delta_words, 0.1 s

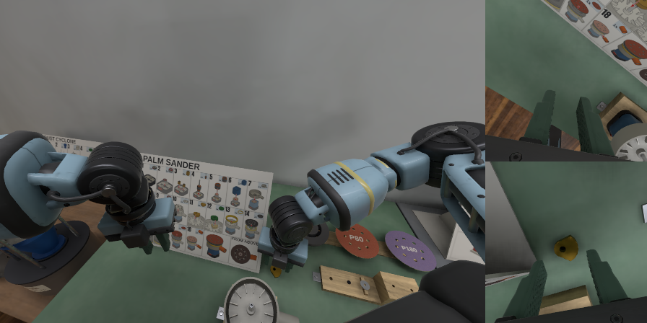R 97 511 214, 0 100 0, 94 0 -33, 47. L -186 369 191, 1 100 -1, 98 0 17, 26. Base. Head -16 36. Camera 565, 0 59 80, 100 0 0

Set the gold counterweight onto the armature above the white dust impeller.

R up 1 tipaway 0 L left 22 down 16 away 10 tipaway 0 B500500500
